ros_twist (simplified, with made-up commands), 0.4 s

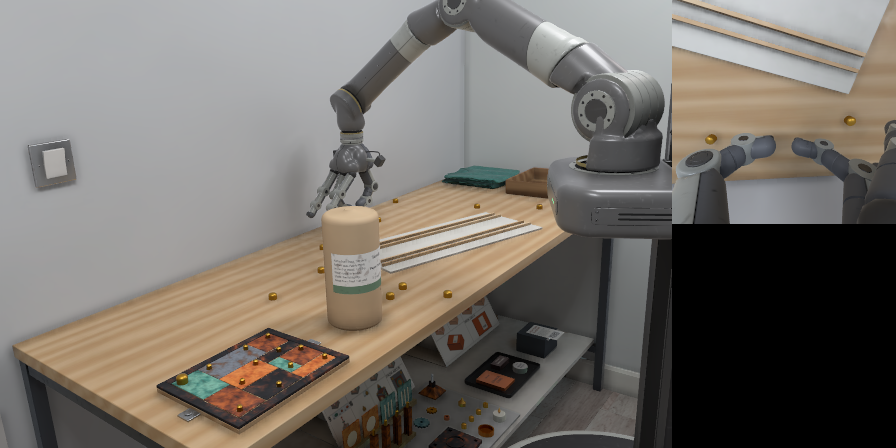R 620 -370 75, 1 1 -100, 53 85 1, 18, tips 0 -22 158, 30 125 156, 0 19 160, -30 124 157. Base. Camera 268 1203 510, 24 -93 -28, -97 -23 -5

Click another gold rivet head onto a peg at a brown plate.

twist: {linear: {x: -0.062, y: -0.252, z: -0.022}, angular: {x: -0.02, y: 0.03, z: -0.15}}
gripper: {position: 0.019}
thumb: {thumb_x: 0.000, thumb_y: 0.000, thumb_z: 0.000}
index: {index_x: 0.000, index_y: 0.000, index_z: 0.000}
middle: {middle_x: 0.000, middle_y: 0.000, middle_z: 0.000}
ring: {ring_x: 0.000, ring_y: 0.000, ring_z: 0.000}
cmd_vel: {linear: {x: 0.000, y: 0.000}, angular: {z: 0.000}}
